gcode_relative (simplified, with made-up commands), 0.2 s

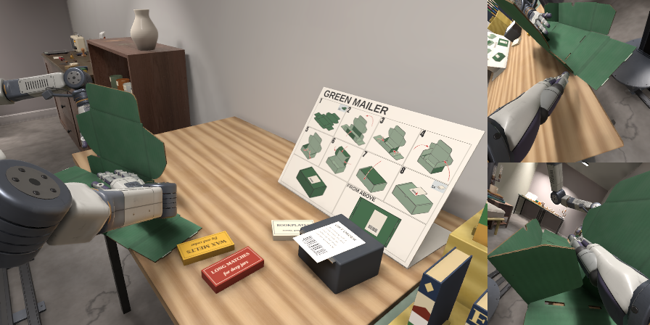R 403 -140 810, -17 52 -83, 6 85 52, 28, tips 55 104 75, 27 143 97, 4 150 106, -18 145 97, -41 122 86. L 470 229 843, 0 17 -99, -1 99 17, 28, tips 55 -104 74, 26 -141 100, 5 -153 102, -18 -145 97, -39 -122 85. Base. Camera 209 -900 1293, 56 70 -44, 78 -63 0

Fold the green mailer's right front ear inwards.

T1 M100 (little) 1.0 0.4 -0.6
T2 G91 G1 X-25.2 Y26.5 Z2.7 A-0.9 B0.1 C2.2 S28.3
